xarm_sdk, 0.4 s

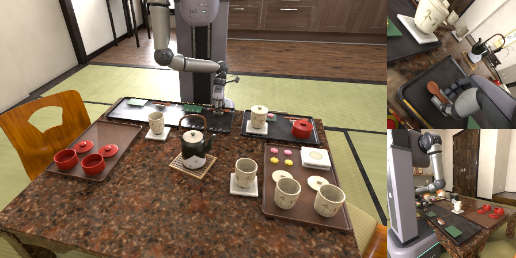R 137 100 356, 0 0 -100, 98 -17 0, 18, tips 13 23 105, 21 55 106, 5 54 106, -8 34 52. Base. Camera 1207 76 996, -81 -8 -58, -8 100 -3
arm.set_servo_cartesian([137.2, 99.6, 356.0, -179.9, 0.2, 80.0])
arm.set_gripper_position(193)
arm.move_thumb(12.5, 23.4, 104.7)
arm.move_index(20.6, 54.5, 106.0)
arm.move_middle(5.1, 54.1, 105.7)
arm.move_ring(-8.2, 33.9, 52.1)
base.move(0.0, 0.0, 0.0)

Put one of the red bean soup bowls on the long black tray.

arm.set_servo_cartesian([137.5, 99.6, 369.5, -179.9, 0.2, 80.0])
arm.set_gripper_position(191)
arm.move_thumb(12.5, 23.1, 104.8)
arm.move_index(20.6, 55.1, 106.0)
arm.move_middle(5.0, 54.0, 105.7)
arm.move_ring(-8.2, 33.8, 54.7)
base.move(0.1, -0.1, 0.0)
